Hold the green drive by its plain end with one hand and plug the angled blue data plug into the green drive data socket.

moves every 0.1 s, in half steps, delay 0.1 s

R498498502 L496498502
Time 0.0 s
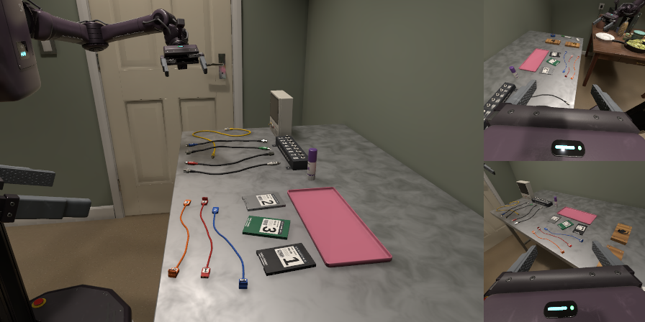C522 R449548342564542564571499430110e371458336 L461533515527543414404502471110e365507579

R500500502
R510510499502506502500
R526524498506514505500e503520490 L498500500
R546542500509522509500e505532486
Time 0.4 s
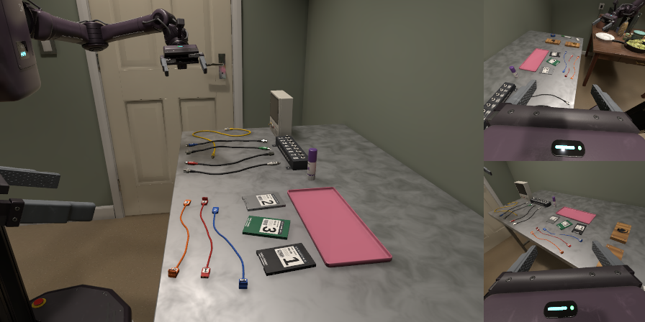C522 R451550342565542563569501428110e371459335 L461533515527543414404502471110e365507579

R562558501511530513500e511540483
R575572506511536517500e516550481
R581584511510540521500e522558480
R584592521506540526500e531560483
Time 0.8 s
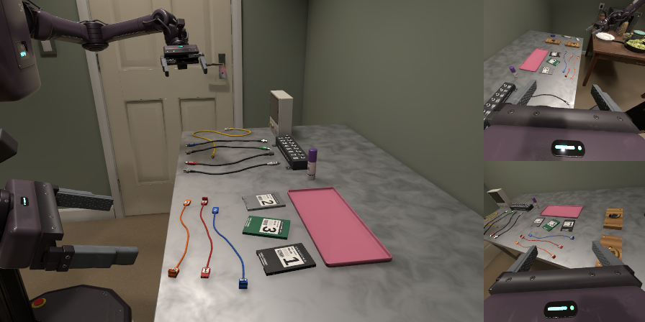C522 R466564343574545550550514415110e373468332 L461533515527543414404502471110e365507579

R583594531502540528500e537564487
R578588540498538528500e541566491
R570574546492532529500e548560496
R562558547484528527500e556548503
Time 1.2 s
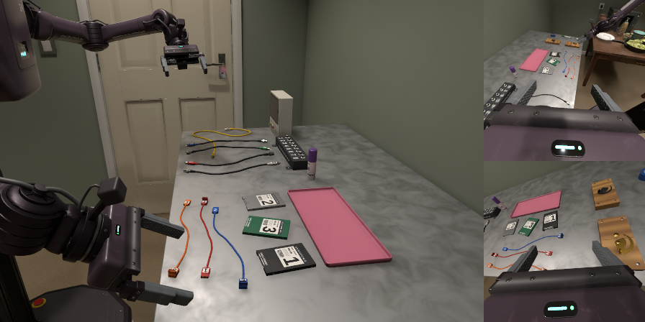C522 R484584350574560530520523405110e381482329 L461533515527543414404502471110e365507579

R552540544480522522500e557542505
R544522541479518518500e553536510
R537504535479514514500
R528496528481510510500
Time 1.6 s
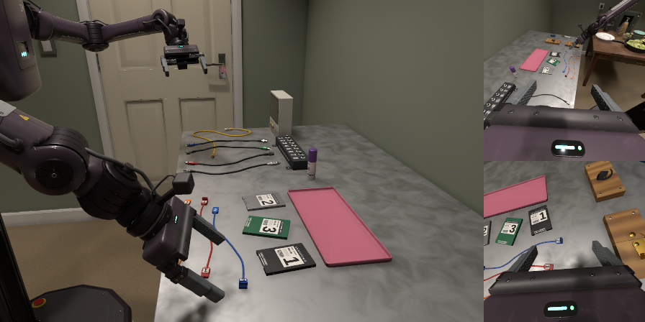C522 R495592360567573509502511401110e392492330 L461533515527543414404502471110e365507579

R520492518484506505500
R511492511488504503500 L496498500
R504494506
hold
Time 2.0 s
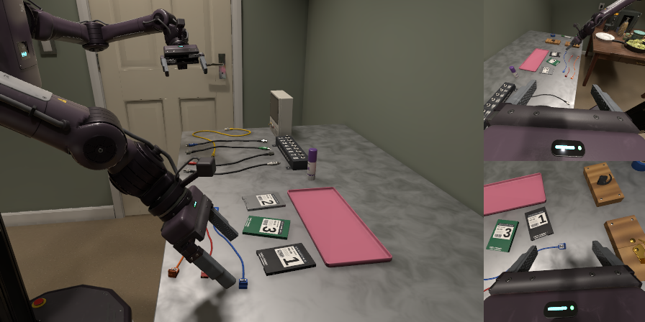C522 R499591363564576498498500400110e399495332 L461533515527543414404502471110e365507579

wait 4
R496496500
hold
hold
R496498502500500500460
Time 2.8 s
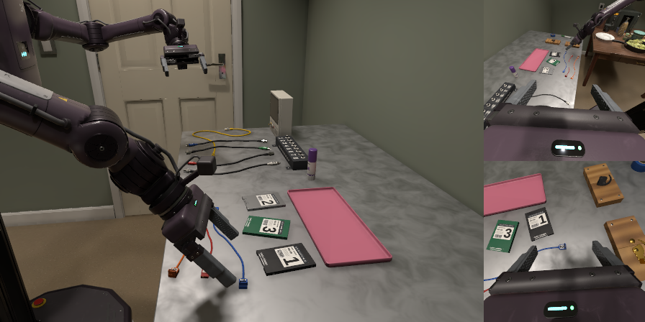C522 R499591363564576498498500400110e399495332 L461533515527543414404502471110e365507579

R498502502500500500460
R500508500500500498460
R502514500
R504520502500500500460
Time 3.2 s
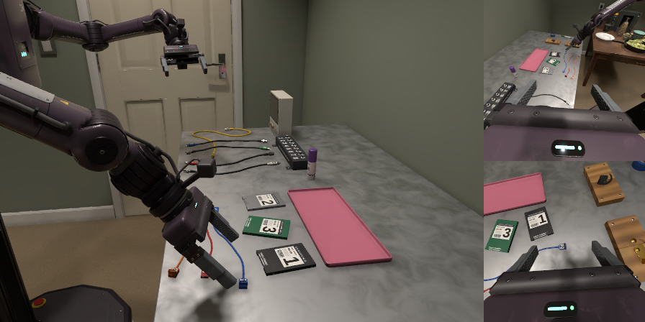C522 R500592363565576498498500400100e400495332 L461533515527543414404502471110e365507579

R508526501500500500460
R510528501500500498460
R510528499500500500460
R510524501500500500468
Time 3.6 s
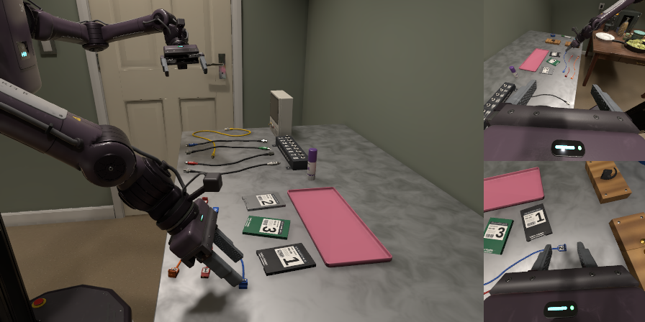C522 R502599363565576499498500400043e404497334 L461533515527543414404502471110e365507579

R508520501
R508516499
R506510501
R502504502
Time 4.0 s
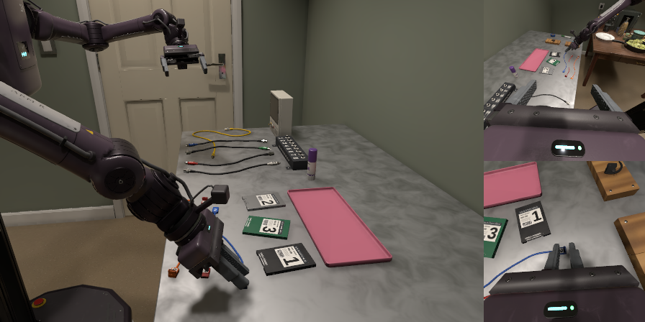C522 R504603363565576499498500400018e407500336 L461533515527543414404502471110e365507579

hold
R498498500
R498498500500498500482
hold
hold
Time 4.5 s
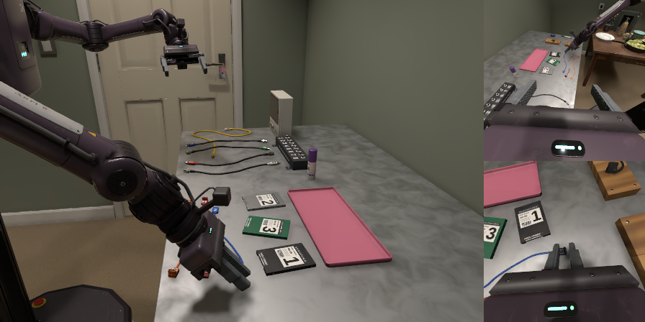C522 R505604363565576499498500400018e408500336 L461533515527543414404502471110e365507579

hold
hold
hold
hold
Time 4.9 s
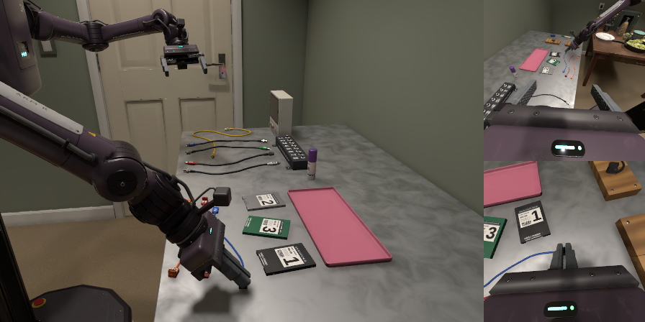C522 R505604363565576499499500400005e408500336 L461533515527543414404502471110e365507579

hold
R498486502 L499502490498500498460
R496472504502500500500 L500506478496500498500
R495452508508498499500 L502512458494498499500
R493434515514496501500 L507516439492498499500
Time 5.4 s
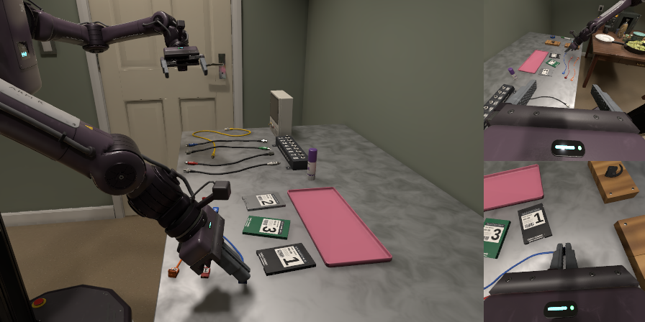C522 R505600364565576500499502400005e407499336 L461534511527542413404502471103e365508579

R490418523520494504500 L509520421490498497500
R491408533526492504500 L515522410488498497500
R486408545531490505500 L516524406486498497500
R483412556533490505500 L518522406486498497500
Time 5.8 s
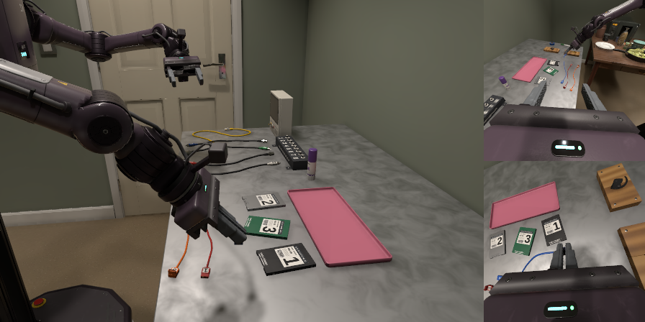C522 R503582369563576516503518402005e398494332 L465539493529534410405501470070e369516575

R481418566535490505500e475498494 L518522408486498495500e520524476
R478426574535488505500 L520520408486496495500e534544455
R477434580535488505500 L523518410488498497500e537556441
R475442584535490505500 L521518412488498497500
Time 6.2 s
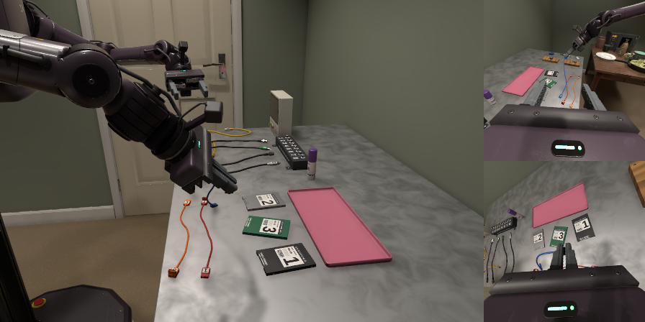C522 R499565384557571540509543410005e392492330 L470543472531523408405500468070e376525567

R473450591535490505500 L520516422490496497500
R472454595532488503500 L516512432492498497500
R472462597532488503500 L513508445494498499500
R472470599535490505500 L512506453496498498500
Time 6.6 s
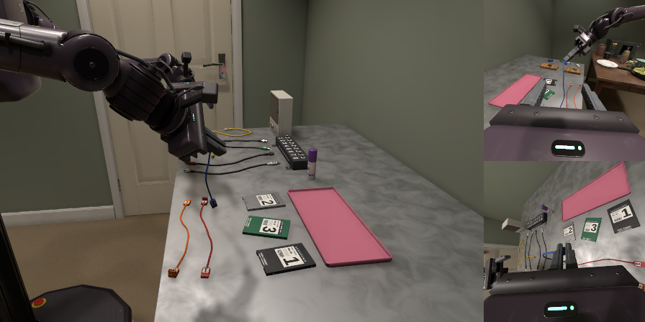C522 R493555404551561561514564425005e391491330 L475547455532516407405500467070e383533556

R470476601535490505500 L512508457
R470482599532490503500 L511506459498500500500
R471490589528492504500 L509504465
R476494574524492504500 L508502471
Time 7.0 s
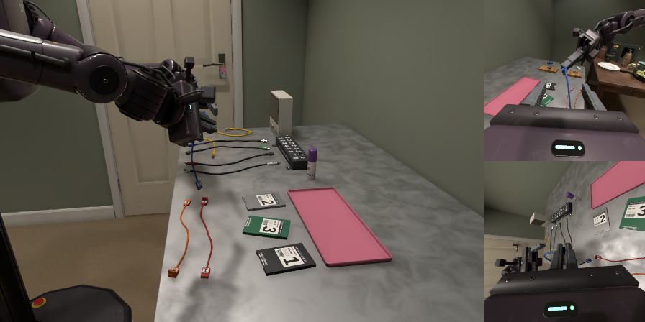C522 R487550425543545578516581444005e395492331 L478549446532514406406499467070e388535549

R482496552518494502500 L502500480
R489498533512496501500 L501502490
R491498517 L498500496
hold
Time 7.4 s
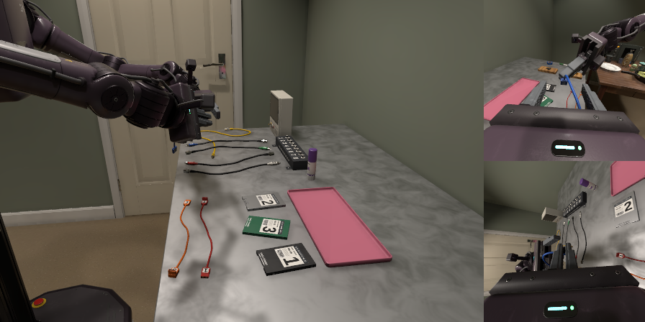C522 R484550435539536585516588455005e400494332 L480550442533514407406499467070e390535545

hold
hold
L498498500
hold
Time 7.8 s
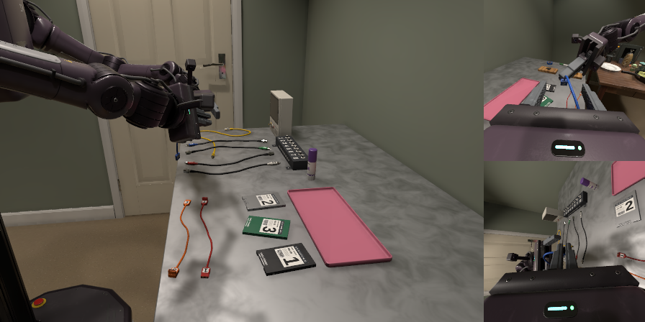C522 R484550435539536585516588455005e400494332 L480549442533514407406499467070e390535545

hold
hold
hold
hold
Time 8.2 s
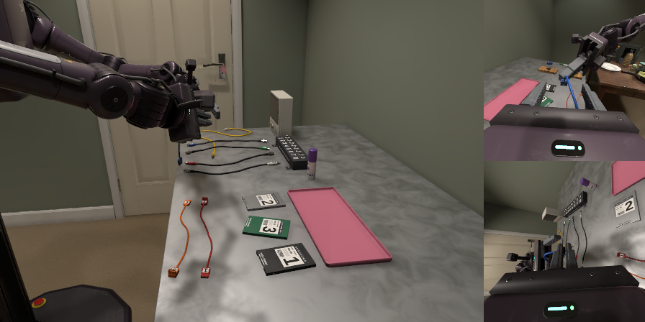C522 R484550435539536585516588455005e400494332 L480549441533514407406499467070e390535545

hold
hold
hold
hold
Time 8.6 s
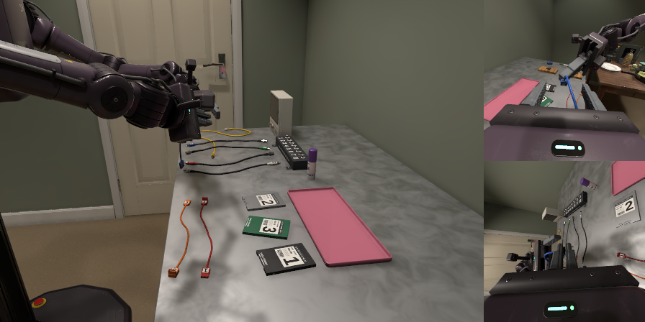C522 R484550435539536585516588455005e400494332 L480549441533514407406499467070e390535545

hold
hold
hold
hold
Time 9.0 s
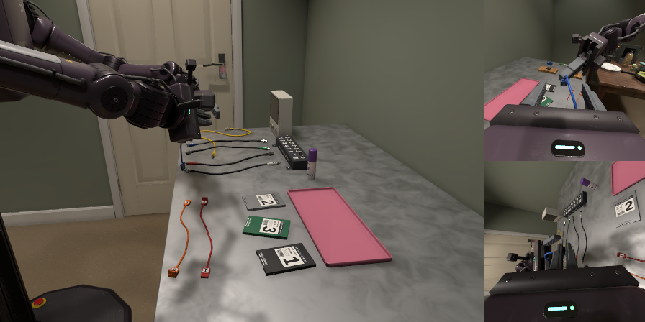C522 R484550435539536585516588455005e400494332 L480549441533514407406499467070e390535545

hold
hold
hold
hold
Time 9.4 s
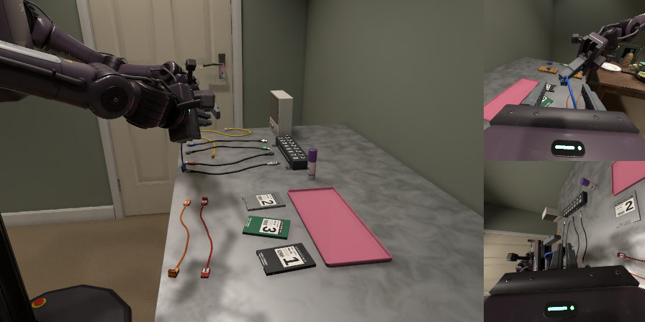C522 R484550435539536585516588455005e400494332 L480549441533514407406499467070e390535545

hold
hold
hold
hold
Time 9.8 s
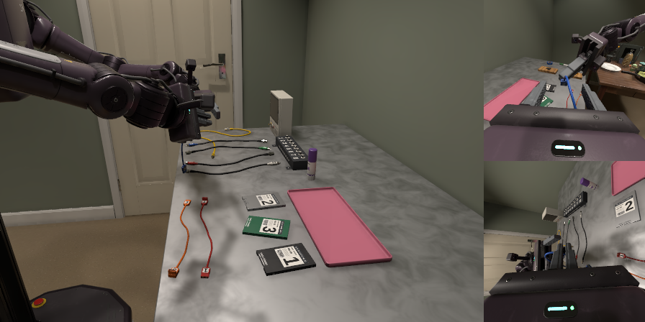C522 R484550435539536585516588455005e400494332 L480549441533514407406499467070e390535545

hold
hold
hold
hold
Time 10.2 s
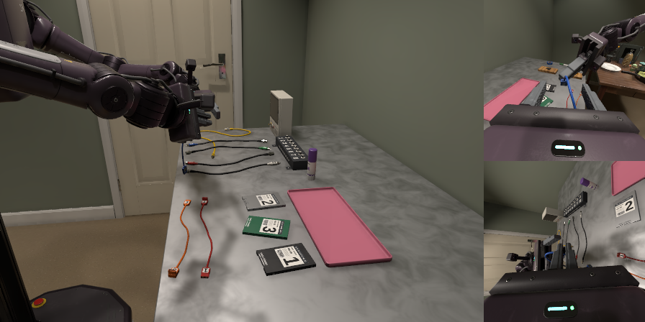C522 R484550435539536585516588455005e400494332 L480549441533514407406499467070e390535545

hold
hold
hold
hold
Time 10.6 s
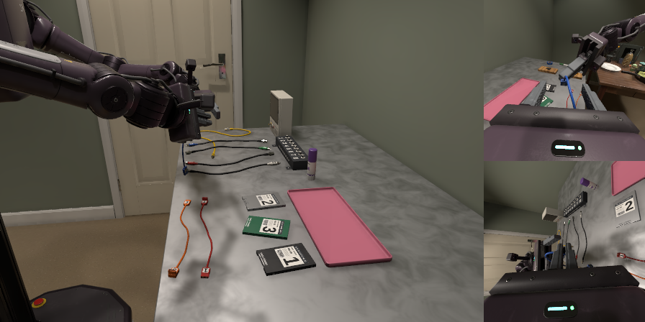C522 R484550435539536585516588455005e400494332 L480549441533514407406499467070e390535545

hold
hold
hold
hold
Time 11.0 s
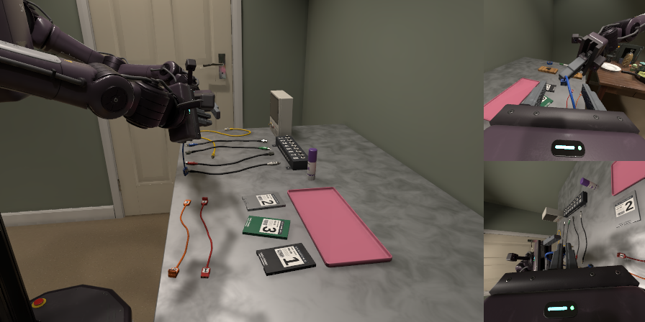C522 R484550435539536585516588455005e400494332 L480549441533514407406499467070e390535545

hold
hold
hold
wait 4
L498498500500500498462
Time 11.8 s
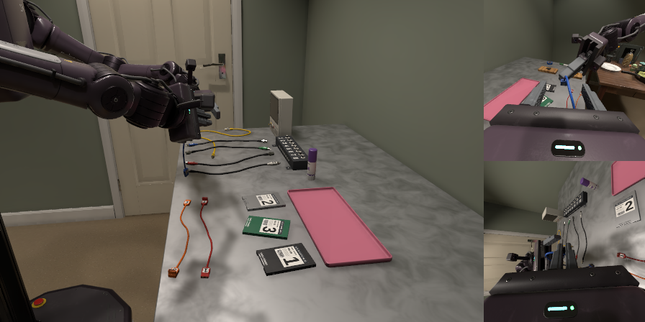C522 R484550435539536585516588455005e400494332 L480549441533514407406499467070e390535545

L500498496
L501500490
L501502488
L503502486502502498500
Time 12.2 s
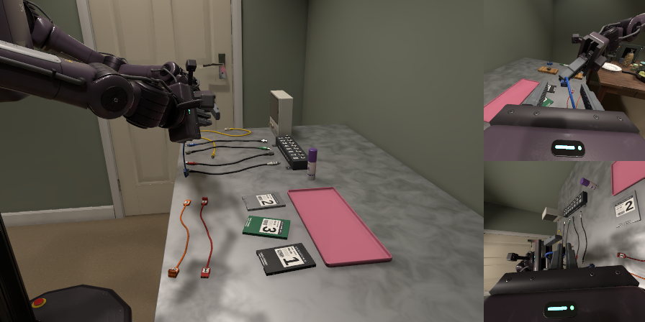C522 R484550435539536585516588455005e400494332 L481550440533514407406500467058e391535544

L503500486
L501500490
L499500494
hold
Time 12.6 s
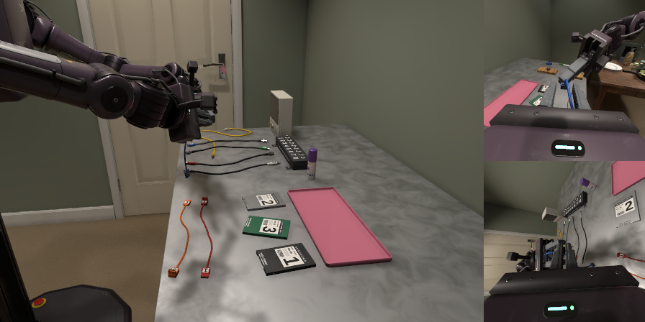C522 R484550435539536585516588455005e400494332 L482550437532514406405501468032e393535542

hold
L496498502500500500468
hold
hold
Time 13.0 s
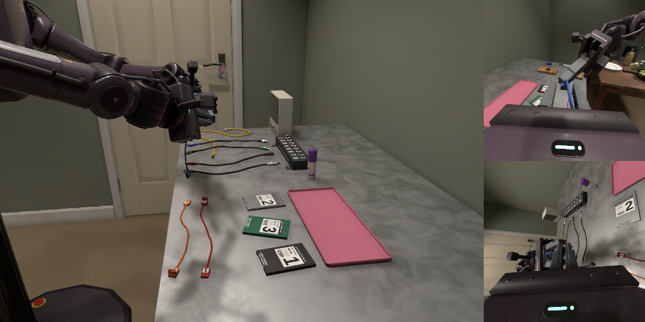C522 R484550435539536585516588455005e400494332 L482550437532515406405501468032e393534541

hold
hold
hold
hold
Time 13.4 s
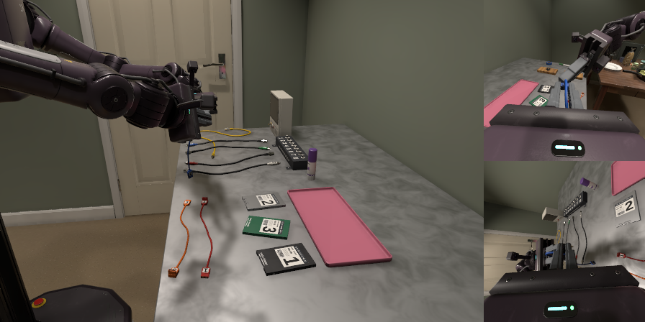C522 R484550435539536585516588455005e400494332 L482550437532515406405501468014e393534541

hold
hold
hold
L494496502
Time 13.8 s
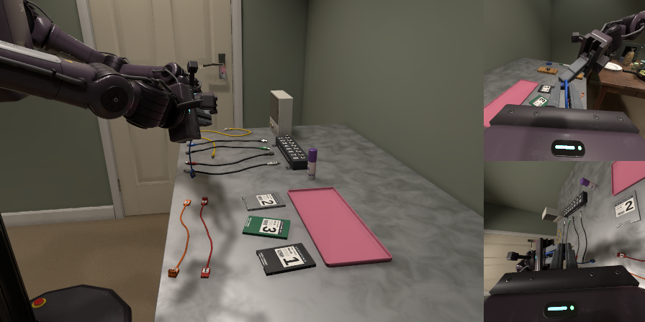C522 R484550435539536585516588455005e400494332 L482550437532515406405501468014e393534541

hold
hold
hold
hold
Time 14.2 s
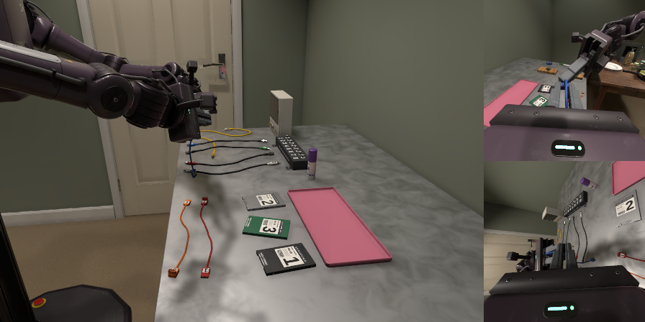C522 R484550435539536585516588455005e400494332 L481550437532515406405501468014e393535542

R498498500500502500536
hold
hold
hold
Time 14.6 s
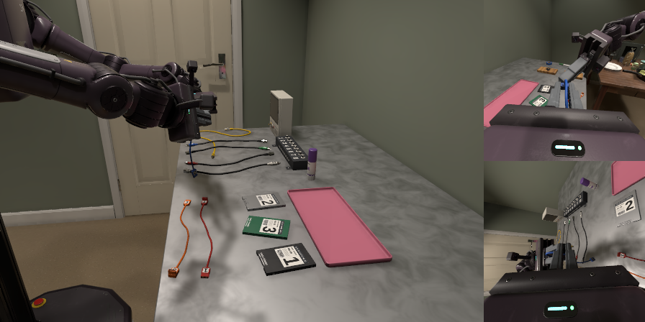C522 R484550435539536585516588455005e400494332 L481550437532515406405501468014e393534542

hold
hold
hold
hold
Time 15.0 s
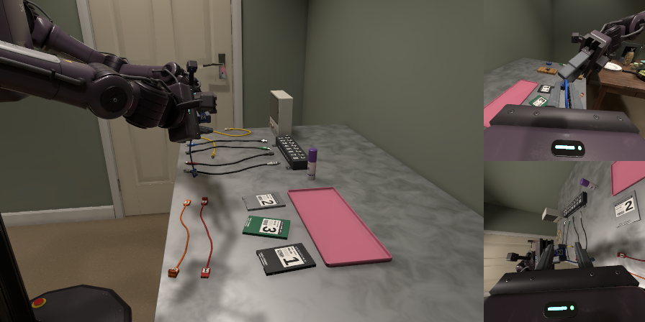C522 R484550435539536584515588455041e400494332 L481550437532514406405501468014e393535542

R498498502
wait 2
R495496492500500498540 L496498502
R492494481498500498540 L496498504
R493492466496500500540 L494498504
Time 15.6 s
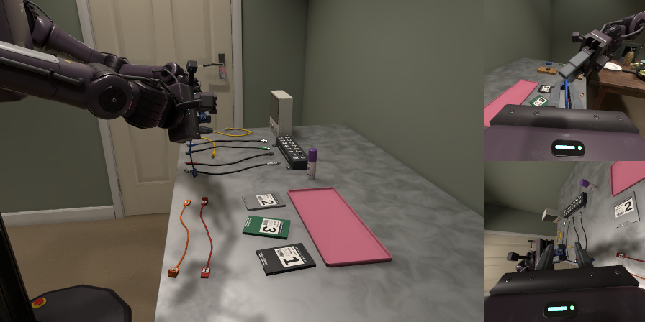C522 R484550434540536584516588455041e400494332 L481550437532515406405501468014e393535542

R496494454492502503540 L495496506
R505500445484504505529 L495496508
R516508447478506506500 L495496510
R528518451474508506500 L497498510500498500500
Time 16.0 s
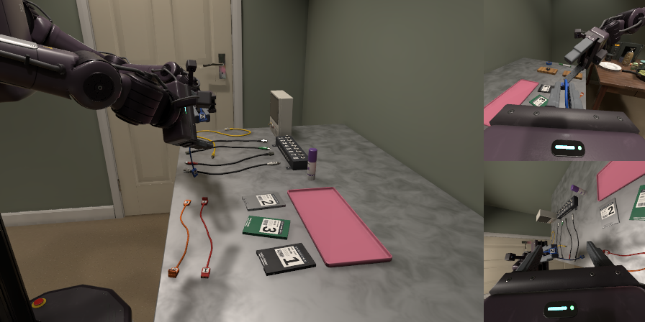C522 R485550423540544580513584447088e394492330 L481550438532515406405501468014e392535543

R535526459472508506500 L499500510500494502500
R541532466473508508500 L503502510502486504500
R544536472473508508500 L505502510504478504500
R544538478472508506500 L509504509504472506500
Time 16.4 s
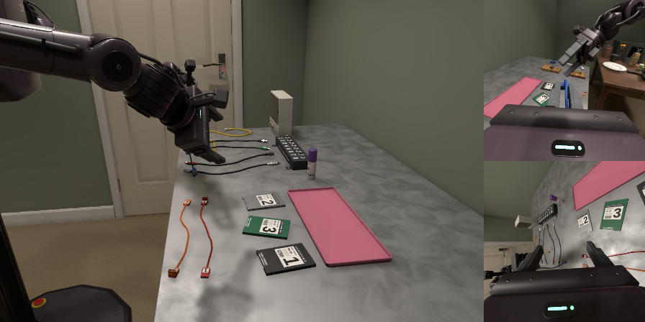C522 R494556414542562567505572431088e398493332 L481550440539517409408499461014e390536544

R547538482472508506500 L511506511504466506500
R547540486470508506500 L511508511505464508500
R547542488470508506500 L511508511507464507500
R547544490473510508500 L511508513507466507500
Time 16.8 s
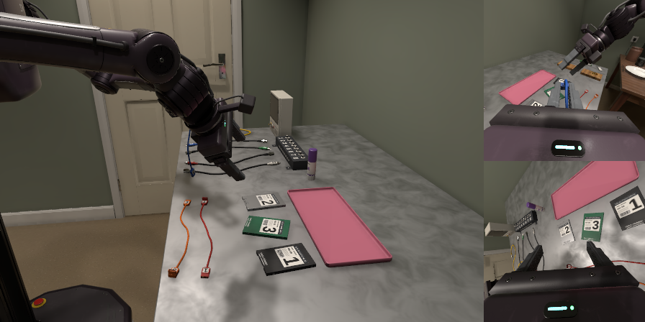C522 R504566410542576549497556417088e410496337 L484552442559522422421497439014e385540545

R545544490473510508500 L509508513505466508500
R544546492472508506500e569508554 L509508513505464508500
R542546495472508506500 L509506513507464507500
R542546495472508506500 L507506513507464507500
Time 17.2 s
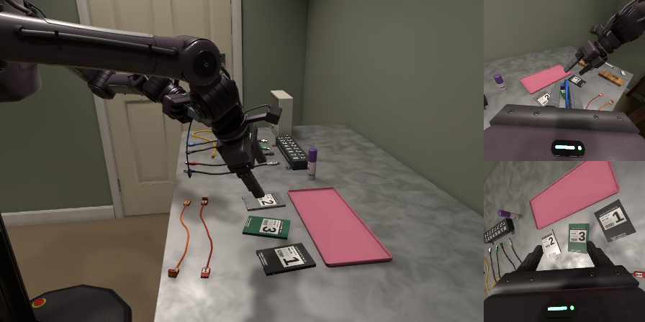C522 R515576408540587530489537408088e424499347 L487554445576530442440495420014e383544543

R540550497470508506500 L507506513506464505500
R538552497470508506500 L507508513507466507500
R534552499472508506500 L507508515505466508500
R524552498474508506500 L507508515505464508500e519502462
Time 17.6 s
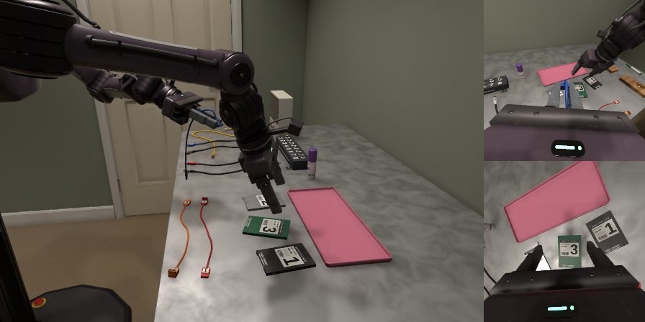C522 R524588407536593509482516403088e436501362 L489556448586537465463497407014e384547538

R516546501478508504500 L505506514507464507500e525496460
R510532499484506503500 L503504512506468505500
R504518500490502501500 L501504512504474506500
R500506500 L501504510504480504500
